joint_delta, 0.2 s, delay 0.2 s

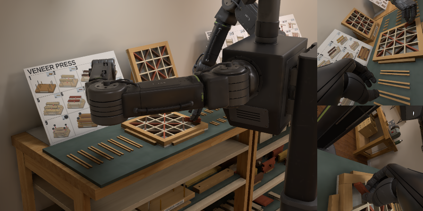R joints -52 146 -1 115 28 36 3, 380 -217 60, 25 21 -94, -51 86 5, 2, tips 12 32 105, 18 46 104, 4 46 104, -8 33 56, -18 33 51. L joints 85 49 -87 105 90 -53 -6, 520 109 163, 0 0 -100, -49 87 0, 13, tips 13 -27 105, 20 -52 106, 5 -52 105, -8 -34 56, -18 -33 50. Torso joints 761. Base. Camera -320 1216 705, 48 -80 -35, -86 -51 0

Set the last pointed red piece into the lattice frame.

R484473521497455479530498t500509497i499497499m499497498r500500500l500500500 L500500500500500500500501t500500500i500500500m500500500r500500500l500500500 B500500500
